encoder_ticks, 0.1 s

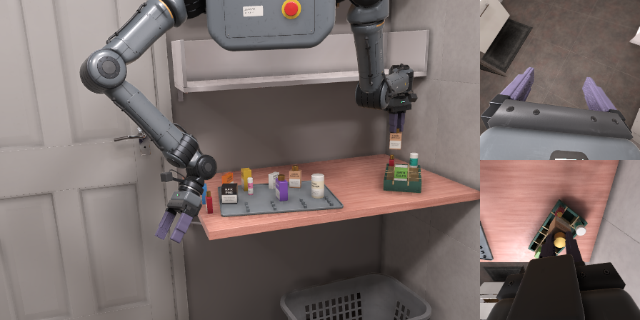R joints 21 6 27 78 -24 -100 -38, 519 -427 194, 2 1 -100, 58 -82 0, 23. L joints -55 32 -37 103 4 -83 -4, -204 271 53, -59 33 -74, 70 67 -26, 94. Torso joints 734. Base. Camera -1236 -111 536, 95 17 -25, 16 -99 -4
2287,2112,2355,2936,1769,916,1612,23,1423,2408,1626,3214,2089,1100,1999,94,734,0,0,2048

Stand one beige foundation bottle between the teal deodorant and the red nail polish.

2315,2144,2359,2879,1776,932,1609,21,1423,2408,1626,3214,2089,1100,1999,94,734,0,0,2048
